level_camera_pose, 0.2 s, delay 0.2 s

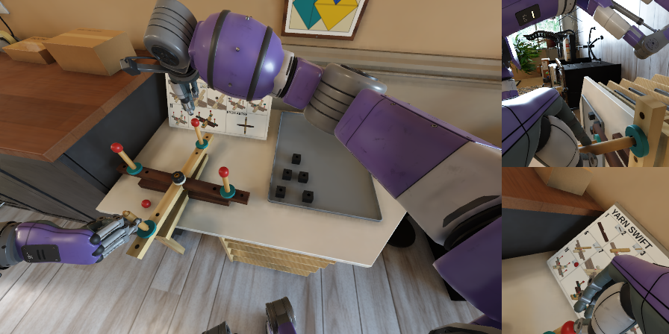R -171 291 429, 0 100 0, -32 0 95, 6, tips 15 37 124, 24 58 125, 6 57 125, -10 40 66. L -250 357 134, 37 55 75, -90 0 44, 2, tips 15 -35 124, 16 -59 126, 6 -45 62, -10 -43 56. Base. Head -18 53. Camera 500, 0 79 61, 100 0 0
R457573357500600500468500595006t500500500i500500500m500500500r500500500 L438589284537555575410500544002t500500500i500500500m500500500r500500500 B500500500 E500500

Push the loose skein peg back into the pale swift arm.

Rm500500501 L438590284537555575410500544000t500493498i501508497
